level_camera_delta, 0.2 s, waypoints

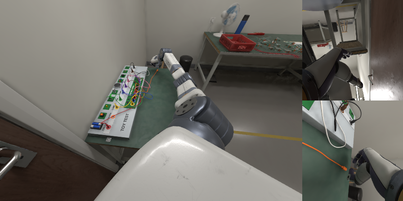R 51 492 855, 23 89 40, -85 -2 52, 10, tips 18 29 106, 18 65 108, 7 43 74, -10 40 66, -21 39 59. L -194 694 -282, -45 -70 55, -29 -47 -83, 96, tips 15 12 123, 21 -106 124, 4 -106 125, -13 -107 122, -28 -104 102. Base. Head -55 48. Camera 1290, 0 75 66, 100 0 0

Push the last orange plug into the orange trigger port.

R500497502506481494499t500500500i500500500m500500500r500500500l500500500 L500500500 E501500
